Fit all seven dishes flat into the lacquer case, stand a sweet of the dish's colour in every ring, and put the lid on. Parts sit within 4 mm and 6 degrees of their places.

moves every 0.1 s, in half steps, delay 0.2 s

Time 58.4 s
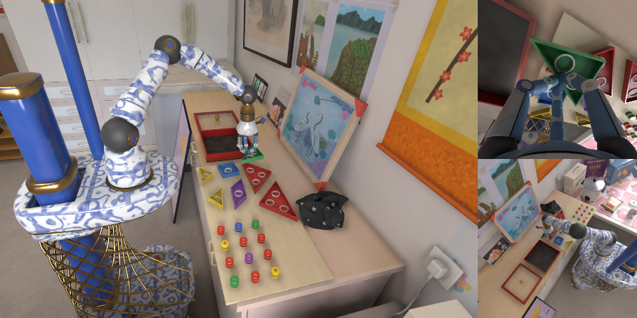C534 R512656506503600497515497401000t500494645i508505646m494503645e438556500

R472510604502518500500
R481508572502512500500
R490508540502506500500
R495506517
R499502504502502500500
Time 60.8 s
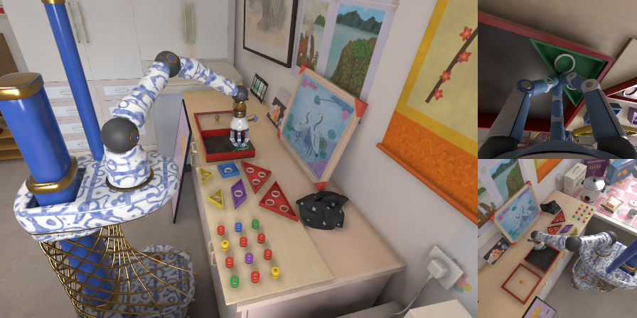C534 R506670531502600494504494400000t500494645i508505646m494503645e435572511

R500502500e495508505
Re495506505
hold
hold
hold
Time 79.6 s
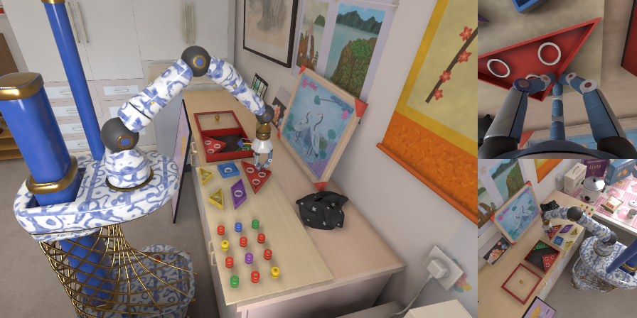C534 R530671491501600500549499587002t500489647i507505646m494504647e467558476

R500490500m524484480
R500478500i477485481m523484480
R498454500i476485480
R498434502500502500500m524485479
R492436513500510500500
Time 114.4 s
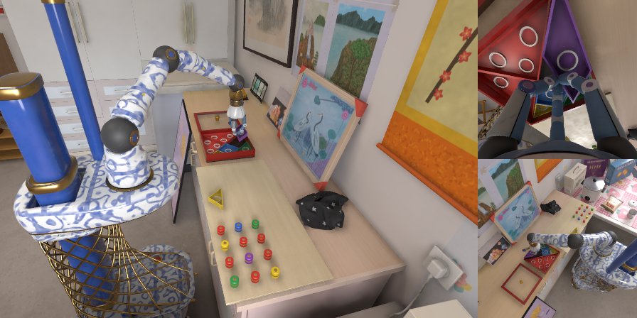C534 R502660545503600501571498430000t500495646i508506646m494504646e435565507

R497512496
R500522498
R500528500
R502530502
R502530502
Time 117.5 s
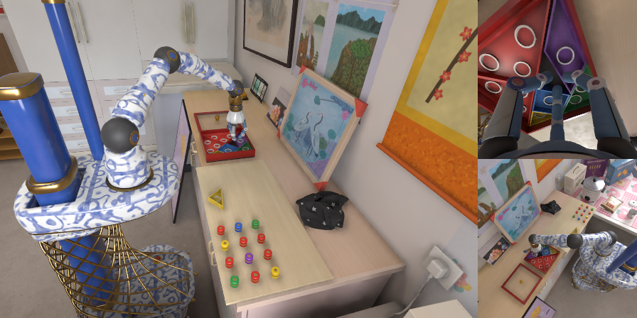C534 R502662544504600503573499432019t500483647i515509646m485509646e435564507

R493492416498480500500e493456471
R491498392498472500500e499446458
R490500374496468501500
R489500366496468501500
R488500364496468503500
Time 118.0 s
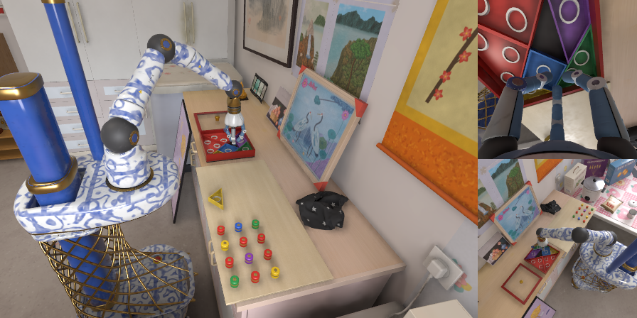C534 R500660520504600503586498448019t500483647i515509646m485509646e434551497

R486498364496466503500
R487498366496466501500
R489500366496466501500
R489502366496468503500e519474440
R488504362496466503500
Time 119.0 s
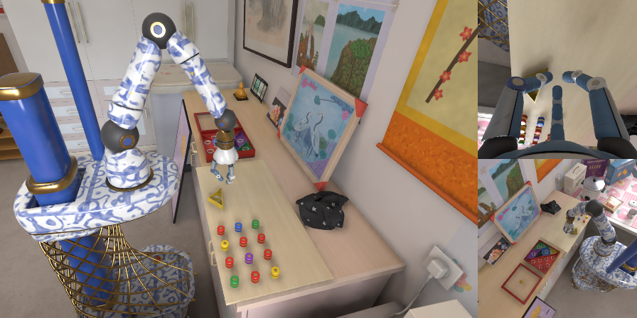C534 R493662450501600501600499507019t500483647i515509646m485509646e445534461

R498506474498494500500
R500504490
hold
hold
hold
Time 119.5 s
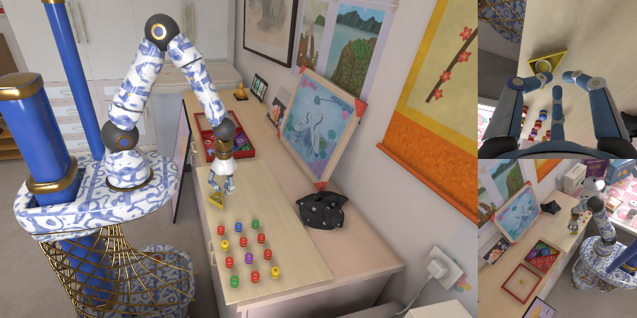C534 R493663443500600501599500513019t500483647i515509646m485509646e447534457

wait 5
R497502496
R497506494498500500500
R495514493
R495522495
R497526496500498500500
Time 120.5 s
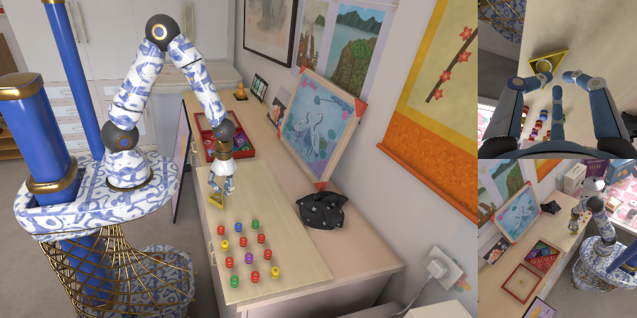C534 R492664442500600500599500513019t500483647i515509646m485509646e449535458

R497526496
R500520498
R500510500
hold
hold
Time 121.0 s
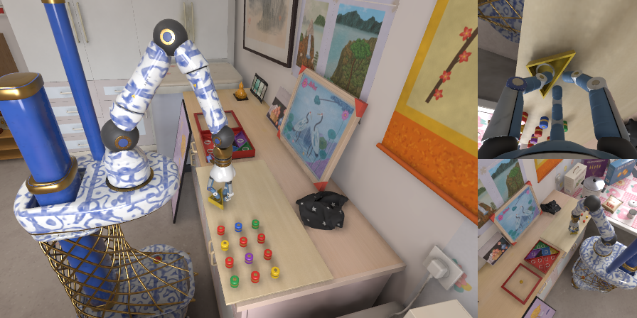C534 R492670441500600500599500514019t500483647i515509646m485509646e453537457

hold
Rt500505500i496498500m504498500
hold
Rt500505500i496498500m504498500
Rt500505500i496497500m504498500
Rt500505500i496497500m504498500
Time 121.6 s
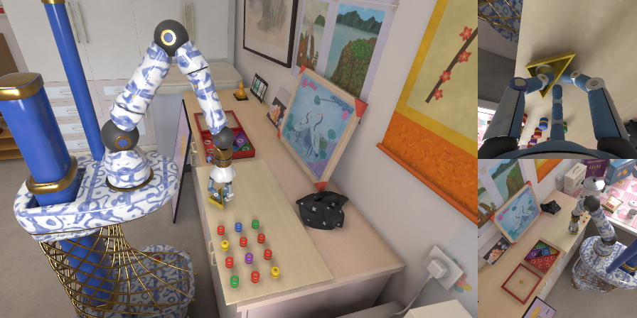C534 R492670441500600500599500513012t500487647i512508647m488507647e453537457

Rt500505500i496497500m504497500
Rt500499500i495497500m500499500
Rt500499499i494496499
Rt500504498i498498498m503498498
Rt500510496i495496496m508495496
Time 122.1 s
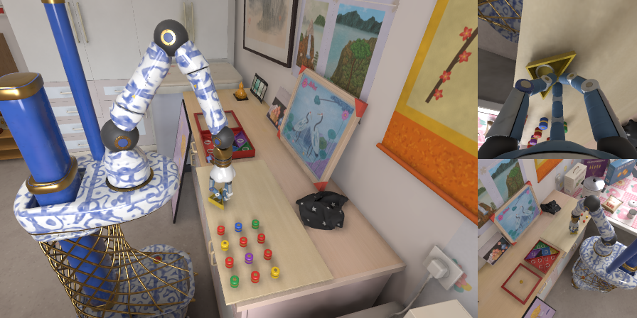C534 R492670441500600500599500513005t500489648i508506648m490506647e453537457

Rt500513494i491494493m513493493
Rt500514493i488491491m514491491
R500496500i488490491m512490492
R500486500t500512494i489490492m511490493
R500468500
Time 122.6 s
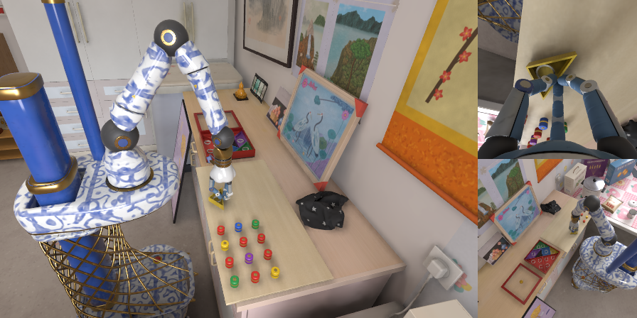C534 R492670441500600500599500513001t500491647i506505646m494505646e453537457

R498444502
R500438512
R503450530e455482511
R507468558500498502500e470494525
R512486587500496502500i490490492m510490492
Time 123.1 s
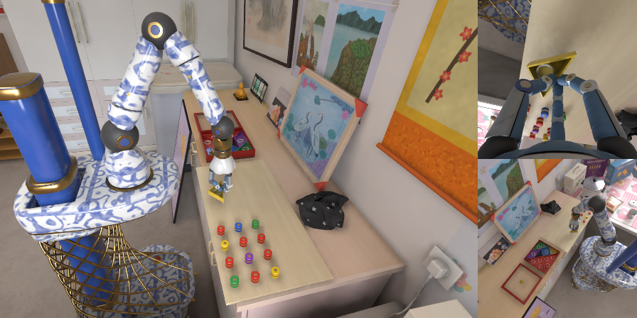C534 R492659443500600500599500513000t500491647i506505646m494505646e442531457

R514498611498496502500
R516500627498494502500
R515500633500494502500
R515500633502494502500i490490493m509490493
R516500635502494502500
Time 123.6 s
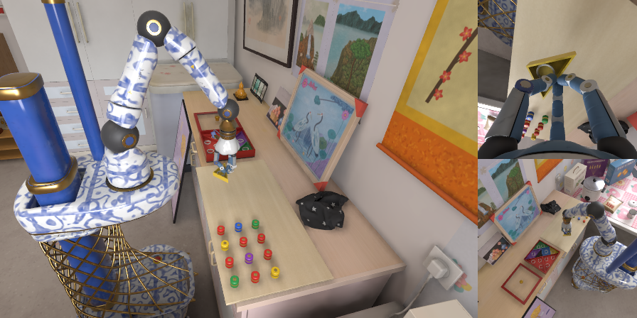C534 R495656470499600498598502517000t500491647i506504646m494504646e439535471

R515500633502496502500e500536563
R515500633502496502500
R516502635502494502500
R518504635502494502500
R517506633502494502500
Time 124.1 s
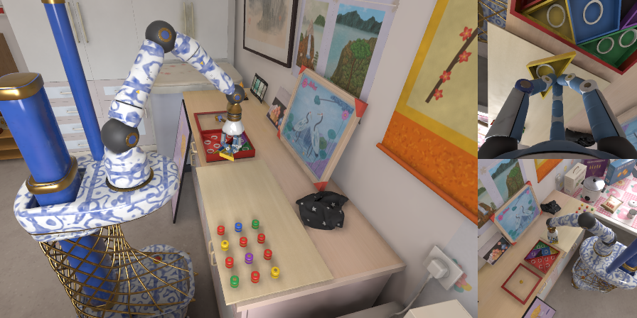C534 R499656506497600498598504522000t500491647i506504646m494504646e440545487

R516510625502494502500t500513493i491490493m508489493
R514512611
R512512585502496500500
R508508551
R506506525
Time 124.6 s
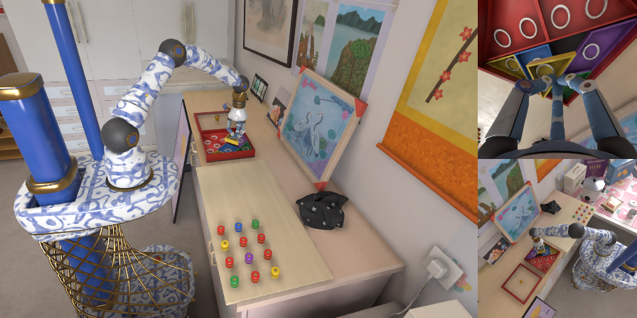C534 R503658539495600497596506526000t500491647i506504646m494504646e445562501

hold
R502500502
Rt500514493i492490494m507489494
hold
hold
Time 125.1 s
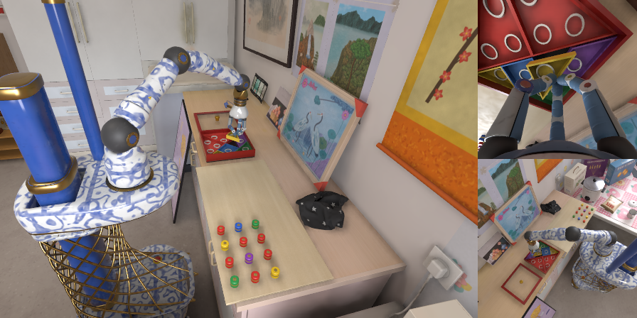C534 R504659544495600498596505527000t500490647i506504646m494504646e446564502

hold
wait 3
R500500500498500502500
R500500498498498502500i493489494m506489494
R499504496498498502500
R499508496497498505500
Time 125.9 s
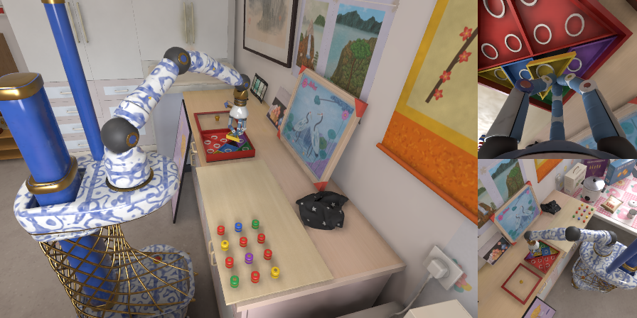C534 R504659544495600497596506527001t500490647i506504646m493504646e446565502

R500516498
R500524500e500516510
R500526498
R500528500
R500526500
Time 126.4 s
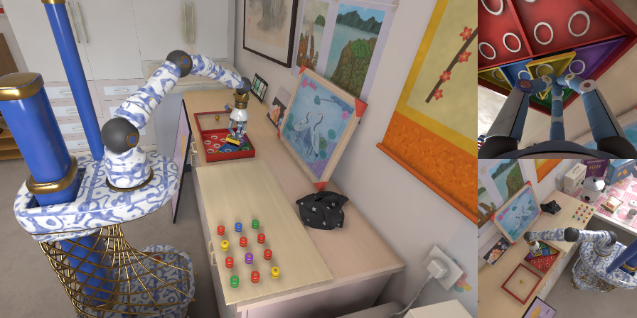C534 R504664543493600495596508528001t500490647i506504646m493503646e447568504

R500520500
R500512500
R500506500
hold
hold
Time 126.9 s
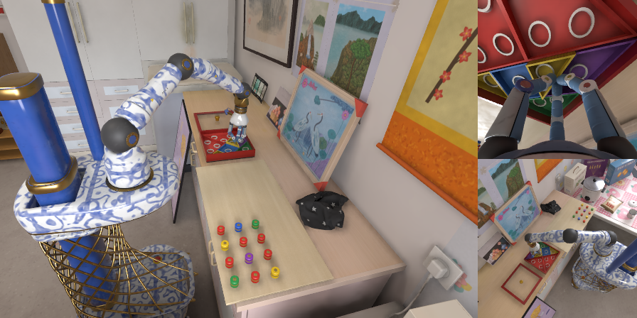C534 R504669544493600496596508528000t500490648i506503646m493503646e448571504

Rt501515492i494490494
hold
hold
R500500500
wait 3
Rt500509495i496494497m504494497
Rt500502499i499499499m501499499
Rt500499500i501500500m499500500
Rt500499500i502501500m499501500
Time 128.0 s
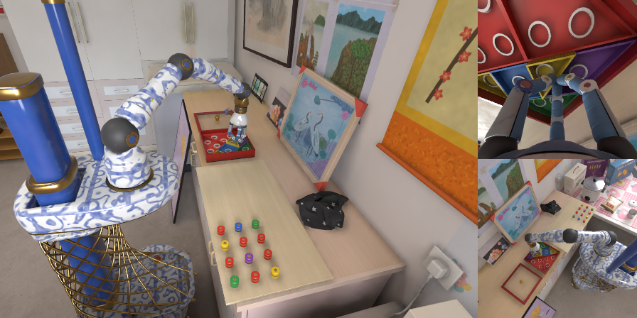C534 R504668544493600496596508528001t500489648i506504646m493504646e448571504

Rt500499500i502501500m498501500
Rt500498499i503501500m497501500
Rt500494498i508504500m493504500
Rt500488498i514508500m487508500
Rt500490499i516509500
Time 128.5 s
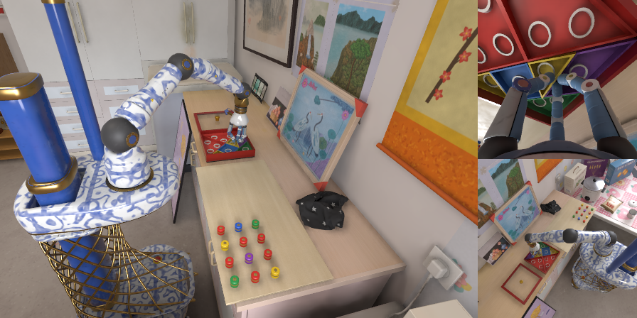C534 R504669544493600495596508528008t500485647i509505646m490505646e448571504

Ri512507501m493505501
Ri504502501m497502501
Rt500500501i499499501
R500496500t500501500i497498500
R500486500
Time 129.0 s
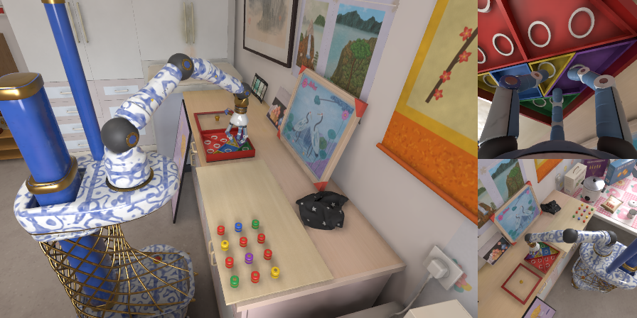C534 R504669544493600495596508528034t500475646i523513647m479512647e448571504

R500474498
R500462498i499500500
R501462494
R500478478
R500492451500502500500
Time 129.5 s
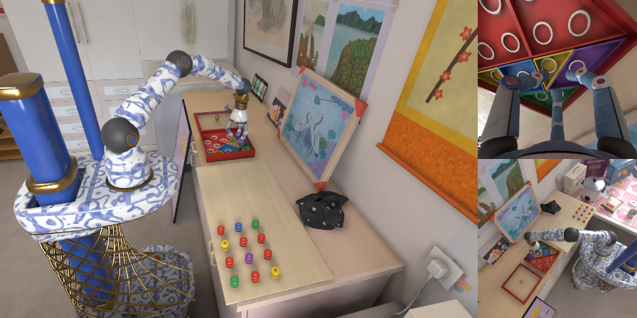C534 R504662543493600496596508528032t500476646i521512646m479512647e447567503

R503498417500504498500
R504498388500504498500
R503498370500504498500
R504498362500506498500e498446450
R504498358500506498500e500454449
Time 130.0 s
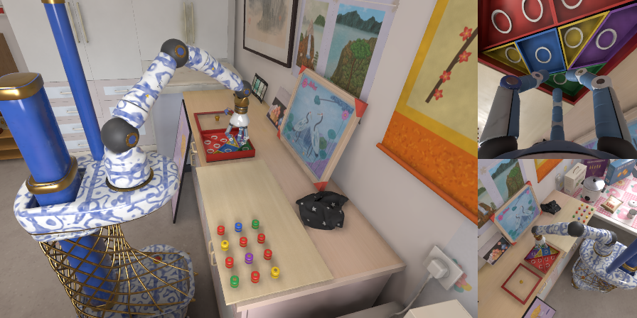C534 R504661520494600497596506526032t500476646i521512646m479512647e446554493

R502498360500506498500
R504498358500506498500
R504500360498506498500
R504500358498506498500
R504498360500506498500
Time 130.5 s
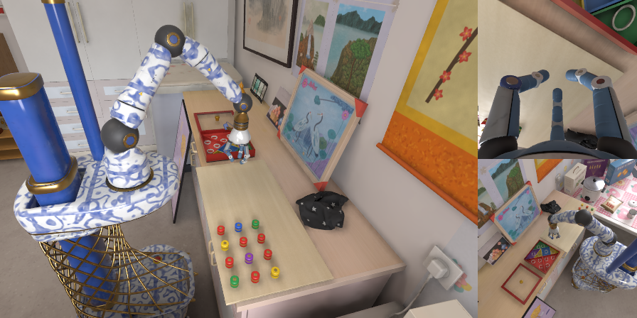C534 R505661482496600498598504520032t500476646i521512646m479512647e448543477

R504498360500506498500
R506500361500506498500e522492448
R504500362500506498500
R504502360498506498500
R504504360498504498500
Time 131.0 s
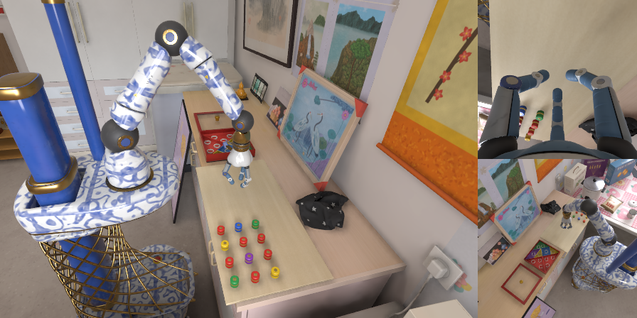C534 R506661444498600500599502515032t500476646i521512646m479512647e453539461

R503508366500504498500
R502510376500506498500
R502512398500506498500
R502510435
R502508463
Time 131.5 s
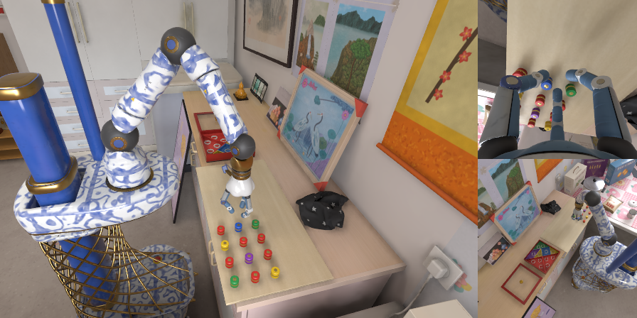C534 R507663411500600500599500510032t500476646i521512646m479512647e462541444

hold
hold
R500500500
hold
hold
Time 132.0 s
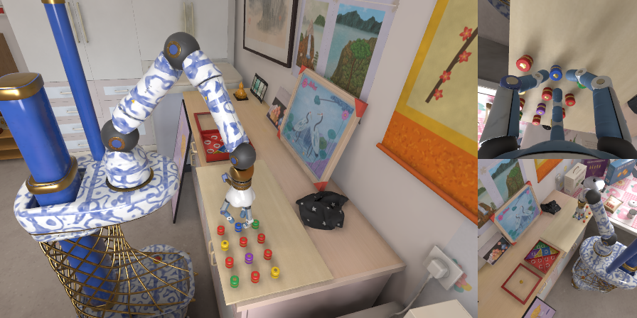C534 R507664406500600500599500510032t500476646i521512646m479512647e463542441

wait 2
R498500500
R498502500
R496510501
R496520499e512510502
R498526498
R498526500
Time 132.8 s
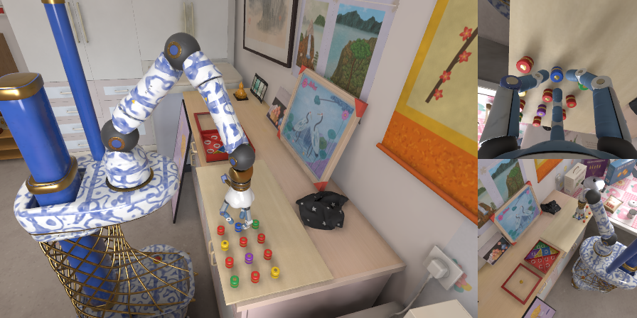C534 R506666406500600500600500510032t500476646i521512646m479512647e465543441

R500518500
R500510500
hold
hold
hold
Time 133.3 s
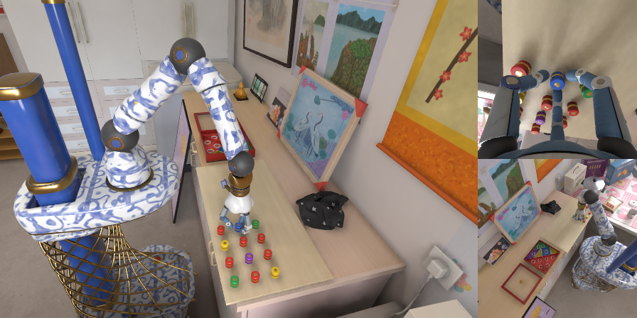C534 R506671406500600500599500510032t500476646i521512646m479512647e467545441

Rt500504500i496498500m505497500
R500500500
Rt500504500i496498500m505497500
Rt500504500i496497500m505497499
Rt500504500i496497500m503498500
Rt500501500i497498499m503498499
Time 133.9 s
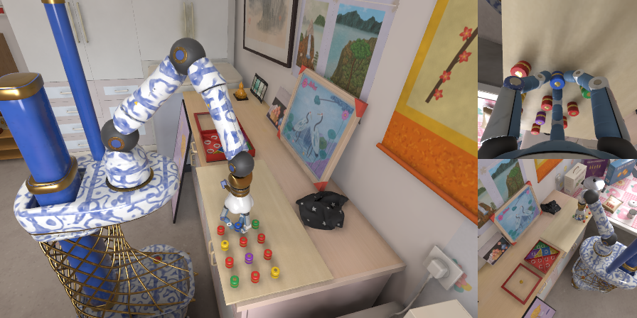C534 R506671406500600500599500510022t500481647i517510647m484509647e467545441

Rt500505498i492496496m508495496
Rt500509495i487493493m514492492
R500494500t500510495i487493493m515492492
R500484500i487493493
R500466500
R500444502
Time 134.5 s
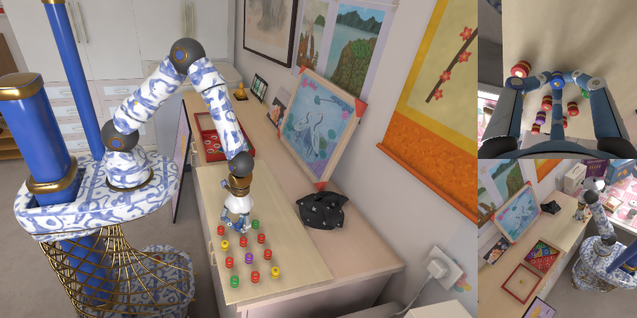C534 R506670406500600500600500510019t500482646i516509646m485509646e466545441

R498440512
R497456529
R495478556500498500500
R492492588500496500500
R486498614500494500500
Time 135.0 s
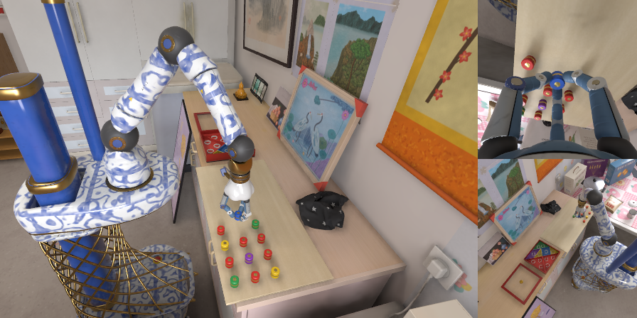C534 R506658410500600500599500510019t500482646i516509646m485509646e457538446

R486500628500494500500
R485502634e467494558
R484502640502496502500e467498560
R483500636502494502500e470500553
R485500634502494500500
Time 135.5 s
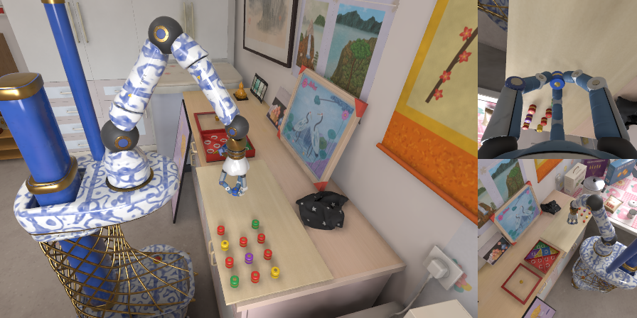C534 R502658443501600499599499514019t500482646i516509646m485509646e448535460

R485500636502494500500
R486500638502494500500
R485500636502494500500
R485500636502494500500
R485502636502494500500e482528562
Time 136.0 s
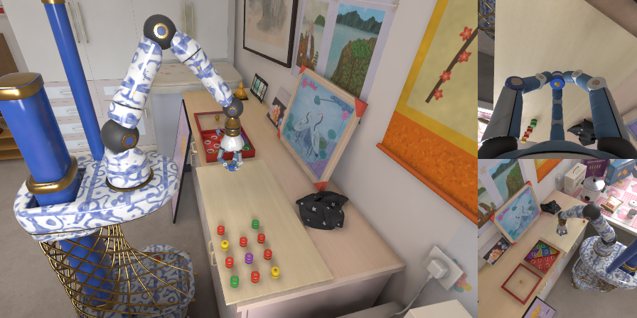C534 R498658480501600499598499520019t500482646i516509646m485509646e440537474

R486506638502494502500
R486508630502494500500
R488508615502494500500
R490508589
R495506558502498500500
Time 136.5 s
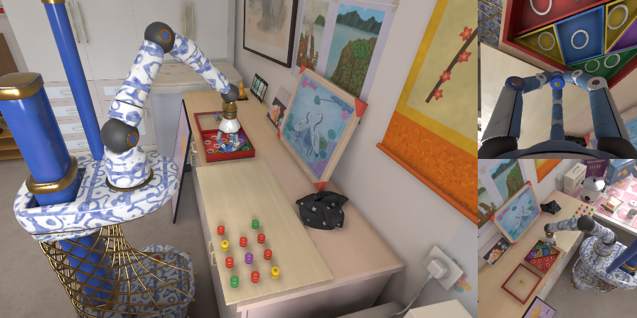C534 R494659515501600499597500525019t500482646i516509646m485509646e436546490

R499504531
hold
hold
hold
hold
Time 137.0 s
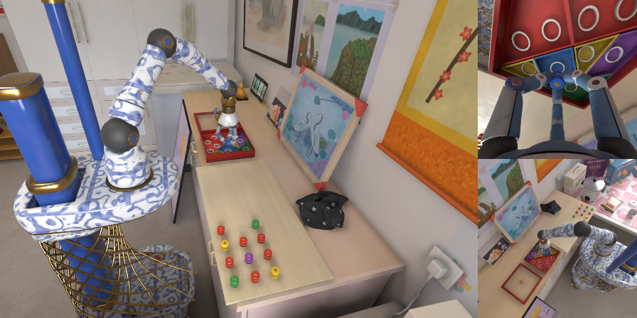C534 R493660527501600499596500526019t500482646i516509646m485509646e436549494

hold
hold
R500500500
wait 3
R500502498
R500506498
R500512498
R502520498
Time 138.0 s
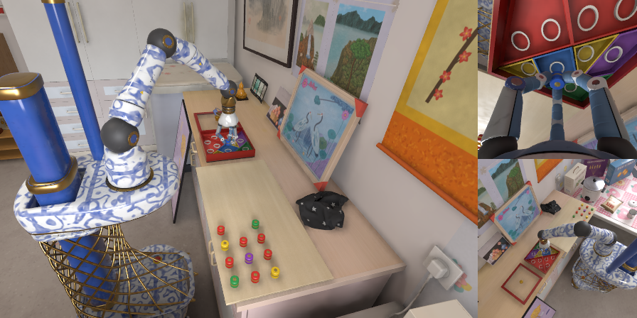C534 R493661526501600500596499526019t500482646i516509646m485509646e436549494

R502524500
R500528500
R500528500
R500522498
R500514498
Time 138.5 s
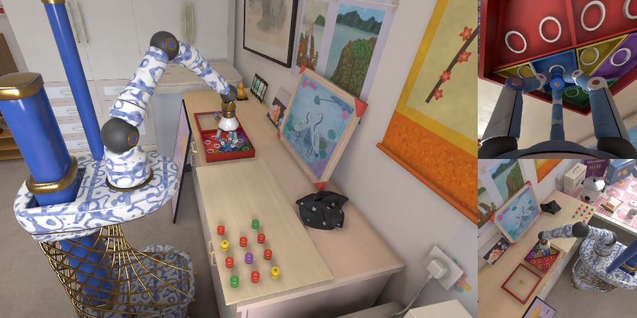C534 R493667526501600500596500526019t500482646i516509646m485509646e439552496

R500508500
hold
R500500500
hold
Rm513493493
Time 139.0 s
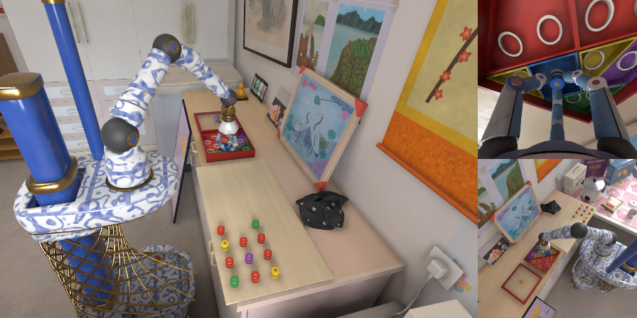C534 R493670526501600500596499526019t500482646i516509646m485509646e439553497

Rt500507497i490495495m510495495
Rt500502499i496498499m504498499
Rt500499500i501500500m499500500
Rt500499500i501501500m499501500
Rt500498500i501501500m499501500
Rt500498500i502501500m498501500
Rt500497500i503502500m497502500
Rt500498500
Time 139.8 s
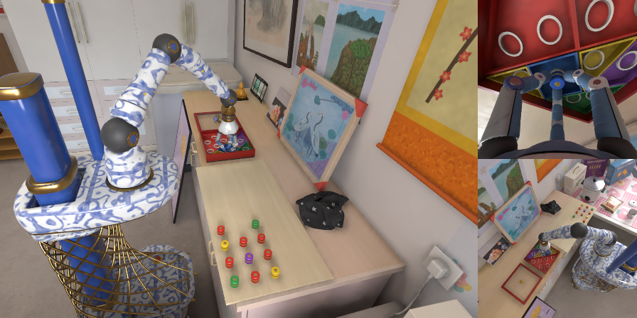C534 R493670526501600500596499526024t500480646i518510647m483510647e439553497

Rm497502500
Rt500499500
R500498500
R500488500
R500476500
R500460498
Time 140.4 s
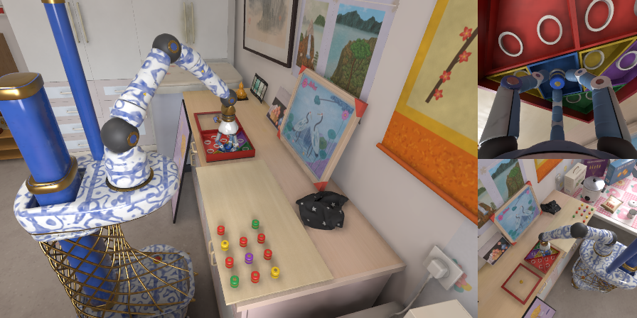C534 R493670526501600500596499526031t500477646i520512647m479512647e439553496

R499452494
R501464480
R501484457e493482483
R504496422
R503498392
